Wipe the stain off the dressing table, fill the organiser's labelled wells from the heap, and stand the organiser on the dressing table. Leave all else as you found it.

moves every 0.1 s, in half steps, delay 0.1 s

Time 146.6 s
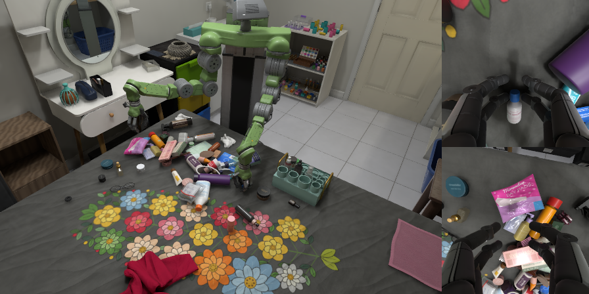C537 R389738604500600500545500589047t519468646i518531646m482532647r482468646e452693644 L539782529500600500436500577017t518516647i518483647m482483647r482517647e567705600

Lt500495500i500506500m500506500r500494500
Lt500495500i500506500m500501500r500499500
Lt500495500i500506500m500500499
Lt500495500i500506500
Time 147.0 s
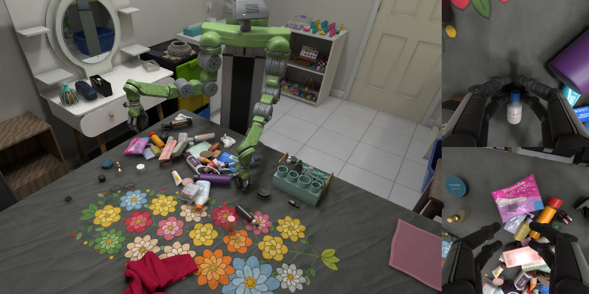C537 R389738604500600500545500589047t519468646i518531646m482532647r482468646e452693644 L539782529500600500436500577004t518510647i518490647m482484648r482516648e567705600

Lt500495500i500506500r500499499
Lt500497498i500505497m500507497r500492497
Lt500487492i500520488m500524489r500476489
Lt500483489i500526483m500530485r500470485
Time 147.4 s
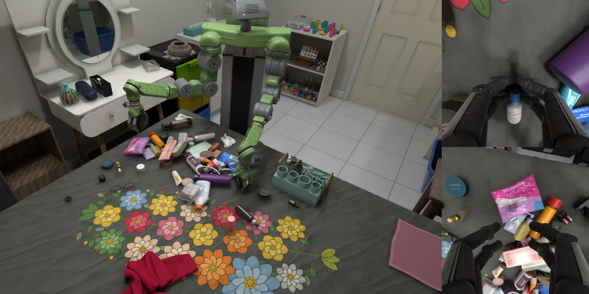C537 R389738603500600500545500589047t519468646i518531646m482532647r482468646e452693644 L539782529500600500436500577000t518507646i518494646m482485646r482515647e567705600

L502494501t500490495i500515492m500519492r500481492
L502484501t500498499i500504498m500508498r500491497
L502464501t500501500i500500499m500505499r500494498
L502444501r500494498
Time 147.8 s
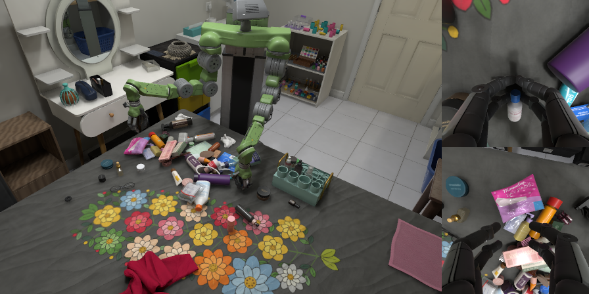C537 R389738603500600500545500589047t519468646i518531646m482532647r482468646e452693644 L539778529500600500436500577000t518507645i518494645m482485647r482515647e567704601

L502440501
L500450500i500502500
L502470501t500494497i500510496m500514494r500485494
L502486501t500480489i500528483m500533482r500467482e498498496
